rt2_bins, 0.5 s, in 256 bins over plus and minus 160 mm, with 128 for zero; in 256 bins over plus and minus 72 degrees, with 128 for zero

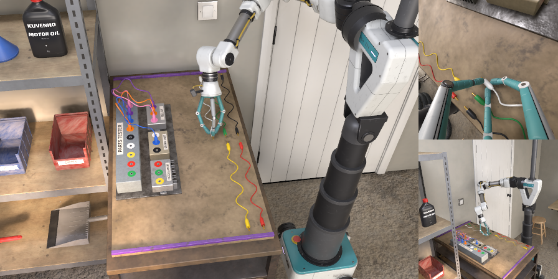R 453 -254 26, 1 42 -91, -1 -91 -42, 16, tips 0 -18 199, 12 6 199, -11 5 199. Base. Camera 682 1005 1229, -12 -71 -70, -99 15 2

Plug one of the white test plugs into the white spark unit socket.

0 128 129 128 128 128 128 255 128 138 124 116 121 123 139 122 123 128 128 128
